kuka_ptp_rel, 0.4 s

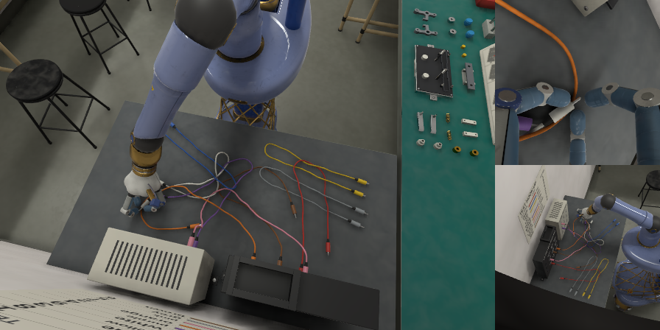R joints -8 57 -30 111 -44 -25 121, 595 -164 12, 53 -16 -83, 14 -95 27, 19, tips 0 -18 133, 15 9 132, -15 9 132. Torso joints 574. Base. Camera 727 165 809, -39 -7 -92, -22 98 2

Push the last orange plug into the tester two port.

PTP_REL {A1 0.10, A2 1.14, A3 0.15, A4 -0.62, A5 0.87, A6 -0.33, A7 -0.43}
GRIP(18.8)
